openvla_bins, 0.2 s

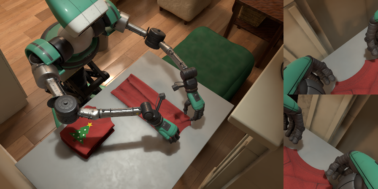R 137 183 1240, 9 41 91, 85 44 -29, 29, tips 15 25 125, 21 69 125, 4 69 125, -13 69 121, -28 71 109. L 238 106 1296, -19 67 71, -62 -64 44, 29, tips 15 -25 124, 21 -68 125, 4 -69 125, -13 -69 121, -28 -71 109. Base. Camera 1952, 5 -56 -83

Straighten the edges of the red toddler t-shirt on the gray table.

128 128 129 128 127 129 78 128 128 128 128 128 128 128 128 128 128 128 128 128 128 128 128 128 129 128 128 128 76 128 128 128 128 128 128 128 128 128 128 128 128 128 128 128 128 128 128
